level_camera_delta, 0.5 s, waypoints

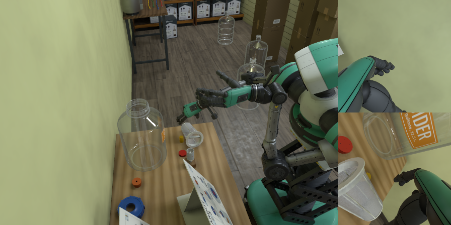R 48 952 1129, -14 89 43, -95 0 -31, 96, tips 15 -10 124, 24 104 125, 7 104 125, -10 40 66, -21 39 59. L 106 461 737, -76 -16 63, 65 -13 75, 96, tips 15 12 123, 21 -106 124, 4 -106 125, -13 -107 122, -28 -104 102. Base. Camera 1763, -4 62 78, 100 7 0

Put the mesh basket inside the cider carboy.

R500508501500500500499t500502500i500499500m500500500r500500500l501500500 L500500500
